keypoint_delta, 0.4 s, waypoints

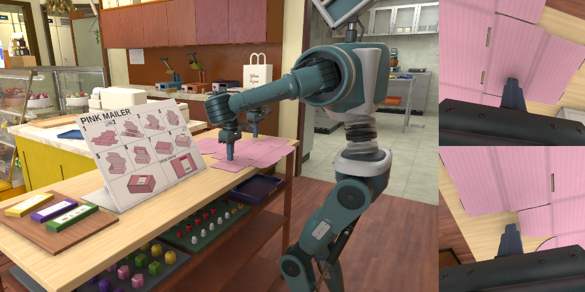R 178 405 1510, 0 100 0, -57 0 -82, 0. L 38 415 1193, -1 100 1, -55 0 -84, 0. Base. Camera 430, -1 29 96, 100 2 0

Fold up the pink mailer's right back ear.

R495515495501501501501501501 L500508497501499498501500498 B500500500
